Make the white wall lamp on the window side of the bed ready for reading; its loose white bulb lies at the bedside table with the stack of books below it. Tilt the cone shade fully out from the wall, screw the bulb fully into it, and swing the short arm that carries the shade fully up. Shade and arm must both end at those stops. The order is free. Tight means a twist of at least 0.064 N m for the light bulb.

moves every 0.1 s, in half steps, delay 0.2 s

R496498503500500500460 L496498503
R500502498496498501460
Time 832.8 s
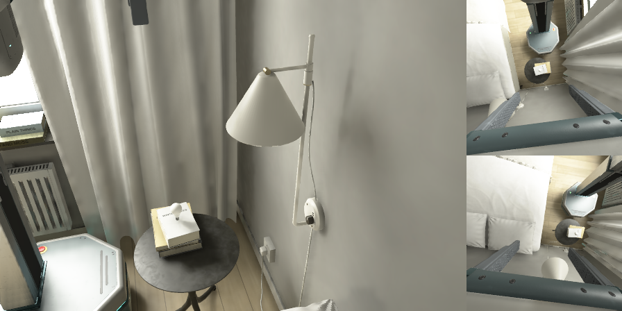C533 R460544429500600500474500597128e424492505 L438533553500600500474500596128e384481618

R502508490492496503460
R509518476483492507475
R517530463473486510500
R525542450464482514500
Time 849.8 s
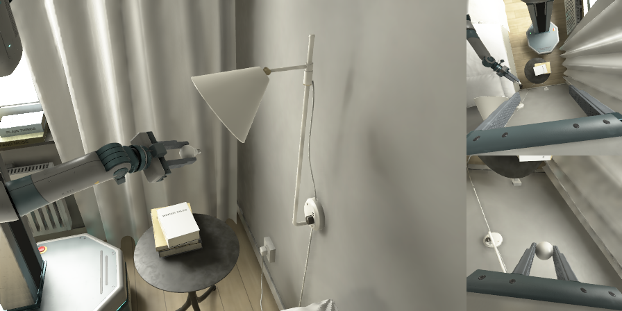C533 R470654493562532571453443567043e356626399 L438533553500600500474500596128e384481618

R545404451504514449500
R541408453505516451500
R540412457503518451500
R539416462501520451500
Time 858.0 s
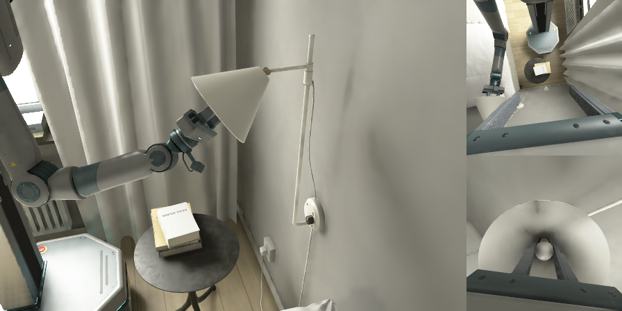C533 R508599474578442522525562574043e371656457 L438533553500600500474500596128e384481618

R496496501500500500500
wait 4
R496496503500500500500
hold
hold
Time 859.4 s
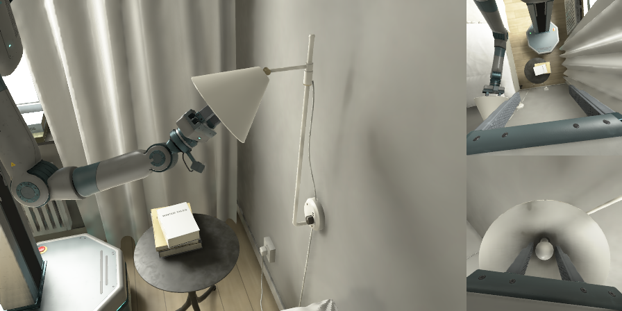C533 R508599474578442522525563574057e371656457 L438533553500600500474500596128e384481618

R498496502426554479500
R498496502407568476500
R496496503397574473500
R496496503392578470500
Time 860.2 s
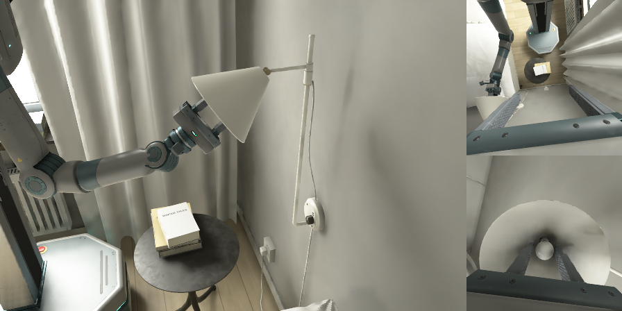C533 R508599474578442523562574474057e373658472 L438533553500600500474500596128e384481618

R496498503390582470500
R496498501390580470500
R496496501390580470500
R496498501390580470500
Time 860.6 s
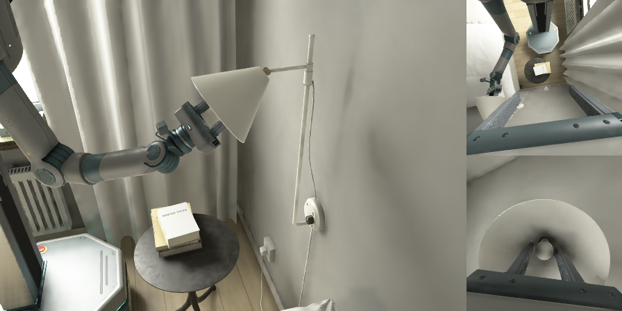C533 R508599474579442522545528415057e375657484 L438533553500600500474500596128e384481618

R498498502390582468500
R498498502390582468500
R498498502390582468500
R496496503390580470500
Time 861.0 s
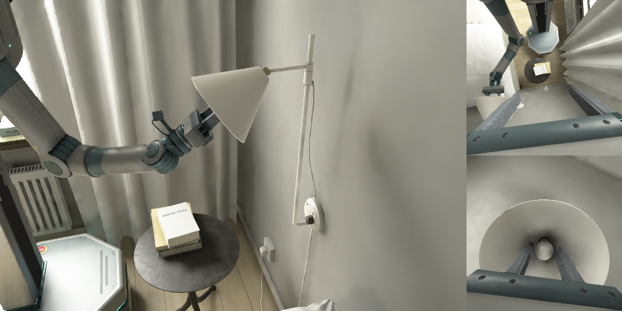C533 R508599474578442522502466406057e378655493 L438533553500600500474500596128e384481618

R496496503390580470500
R496496501388582471500
R498498500388582471500
R498498500388582471500
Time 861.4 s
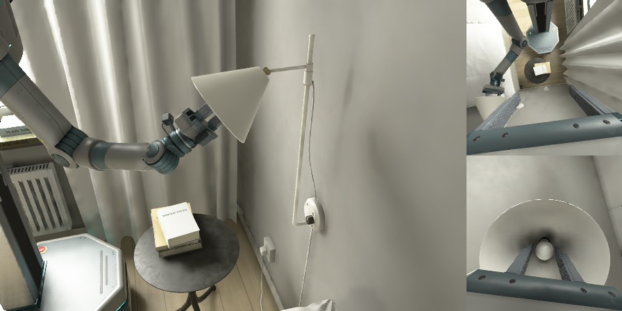C533 R508599474578442523457424452057e381653499 L438533553500600500474500596128e384481618

R498496500392580470500
R496496501405570472500
R496498501422558478500
R496496501447538486500
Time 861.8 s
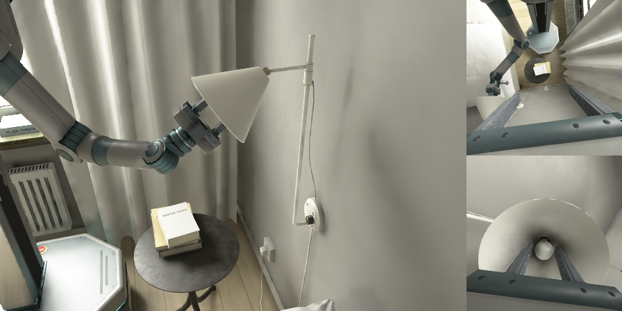C533 R508599474579442522438426525057e383651503 L438533553500600500474500596128e384481618

hold
hold
R498498502
hold
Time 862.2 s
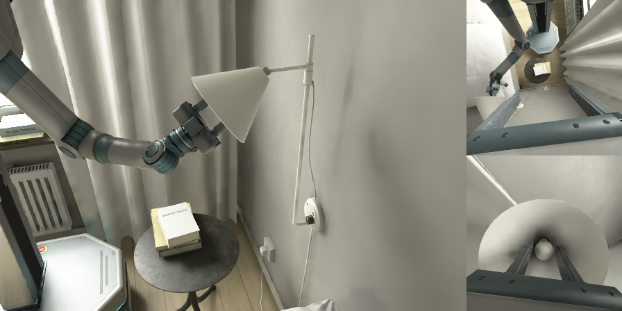C533 R508599474578442522441443557057e383651504 L438533553500600500474500596128e384481618

hold
R498498500502498500483
R496498501504498501500
R496496501506496501500
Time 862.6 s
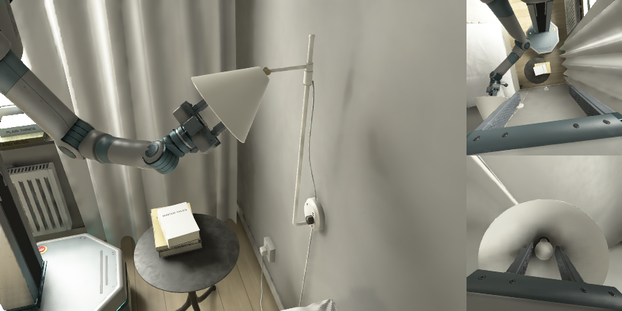C533 R508599474579442522442443558057e383651504 L438533553500600500474500596128e384481618

R496496501510492502500
R496496501525480506500
R496496501545466513500
R496496501572448519500
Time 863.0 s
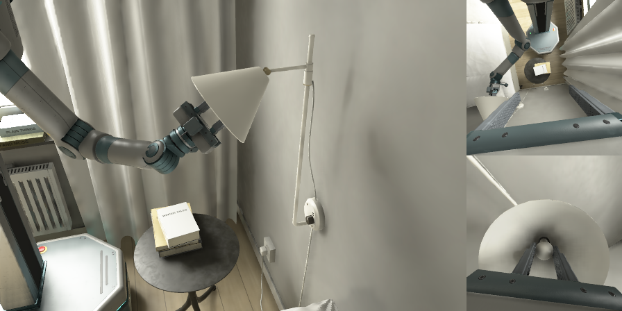C533 R508599474578442523440440553043e383651504 L438533553500600500474500596128e384481618

R496496501593432526500
R496496501608420530500
R498496500614416531500
R498496500616414533500
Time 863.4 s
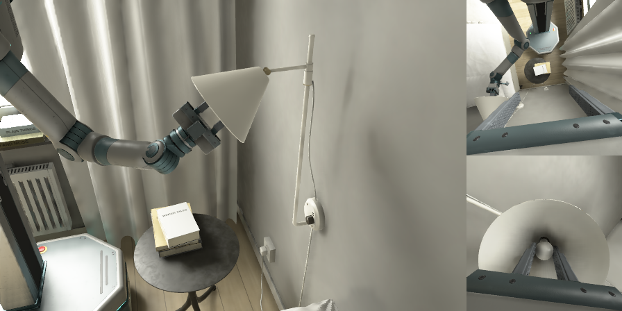C533 R508599474578442523439421507043e382652501 L438533553500600500474500596128e384481618

R498498500616414533500
R498498500616414533500
R498498500616412533500
R498498500617412535500
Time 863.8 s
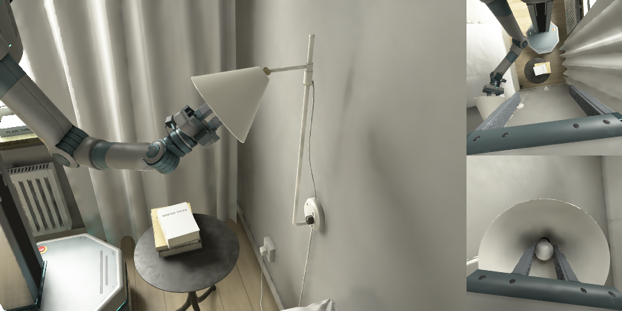C533 R508599474578442522468432433043e379654495 L438533553500600500474500596128e384481618

R498498500617412535500
R496498503616412533500
R496498503616412533500
R496498503616412531500
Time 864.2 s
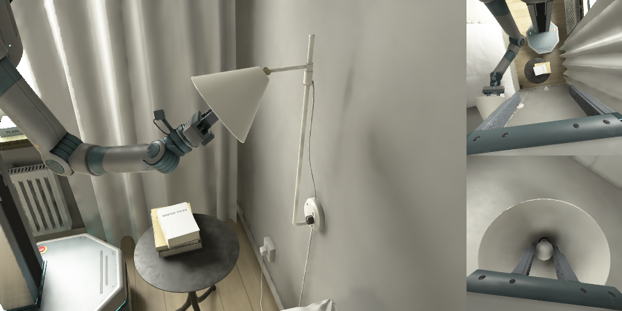C533 R508599474579442522518488402043e376656487 L438533553500600500474500596128e384481618

R496498503616412531500
R496498503616412531500
R496498503616412531500
R496498503616412531500
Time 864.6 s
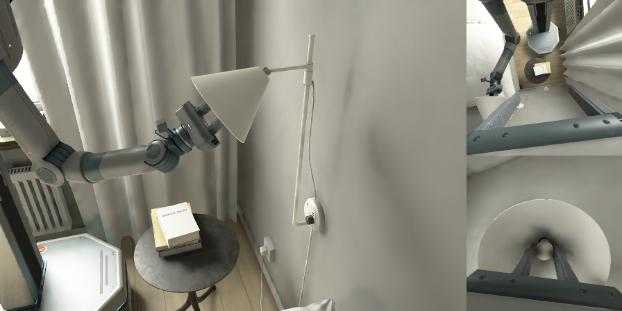C533 R508599474579442521556552435043e374657477 L438533553500600500474500596128e384481618

R496498503616412531500
R496498503608418530500
R496498503597426528500
R496498503583438524500
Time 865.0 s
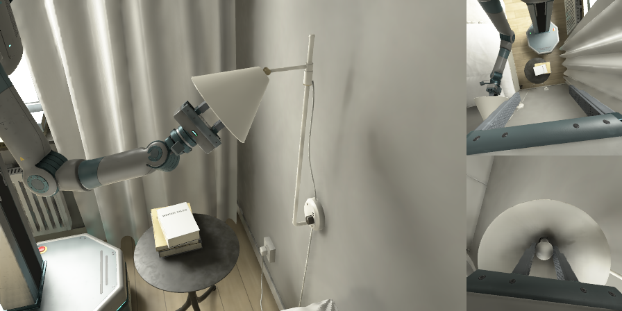C533 R508599474578442522557581510043e372657466 L438533553500600500474500596128e384481618

R496498503568450520500
R496498503553462514500
R496498503540470512500
R496498503525480506500
